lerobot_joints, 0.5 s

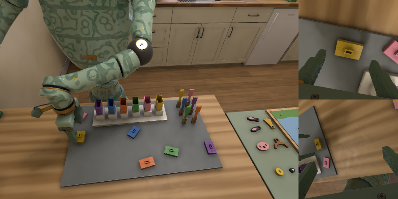R joints 26 38 0 122 118 -138 90, 427 -278 246, 30 37 -88, 0 -92 -39, 110. L joints 67 5 -82 67 96 -103 9, 481 -2 74, -1 0 -100, -100 -8 1, 73. Torso joints 424. Base. Camera 850 251 626, -69 4 -72, 1 100 4
{"right_j1.pos": 25.6, "right_j2.pos": 38.1, "right_j3.pos": 0.1, "right_j4.pos": 121.9, "right_j5.pos": 118.2, "right_j6.pos": -138.3, "right_j7.pos": 90.1, "right_grip.pos": 100, "left_j1.pos": 67.3, "left_j2.pos": 4.6, "left_j3.pos": -81.9, "left_j4.pos": 67.3, "left_j5.pos": 96.4, "left_j6.pos": -103.4, "left_j7.pos": 9.2, "left_grip.pos": 66, "t1.pos": 424.0, "forward.pos": 0.0, "left.pos": 0.0, "turn_left.pos": 0.0}

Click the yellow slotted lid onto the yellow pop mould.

{"right_j1.pos": 25.6, "right_j2.pos": 38.1, "right_j3.pos": 0.1, "right_j4.pos": 121.9, "right_j5.pos": 118.2, "right_j6.pos": -138.3, "right_j7.pos": 90.0, "right_grip.pos": 100, "left_j1.pos": 64.9, "left_j2.pos": 3.9, "left_j3.pos": -82.3, "left_j4.pos": 65.0, "left_j5.pos": 92.4, "left_j6.pos": -99.7, "left_j7.pos": 6.5, "left_grip.pos": 66, "t1.pos": 424.0, "forward.pos": 0.0, "left.pos": 0.0, "turn_left.pos": 0.0}
